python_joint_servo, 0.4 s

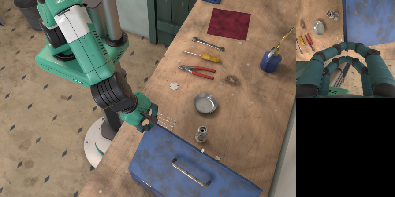R joints -58 27 103 27 52 53, 228 445 1150, -30 20 -93, 93 -16 -33, 0, tips 18 -4 145, 18 9 146, -18 4 146, -18 -5 145. Torso joints 928. Camera 580 671 1941, -45 -28 -85, -45 89 -6
arm.servo_j([-1.021, 0.466, 1.798, 0.468, 0.914, 0.923])
arm.gripper.move(0.000)
arm.move_thumb(0.018, -0.004, 0.145)
arm.move_index(0.018, 0.009, 0.146)
arm.move_middle(-0.018, 0.004, 0.146)
arm.move_ring(-0.018, -0.005, 0.145)
torso.move(0.928)

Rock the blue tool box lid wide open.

arm.servo_j([-0.787, 0.566, 1.631, 0.693, 1.235, 0.697])
arm.move_thumb(0.018, 0.020, 0.130)
arm.move_index(0.018, -0.027, 0.122)
arm.move_middle(-0.018, -0.030, 0.121)
arm.move_ring(-0.018, 0.028, 0.122)
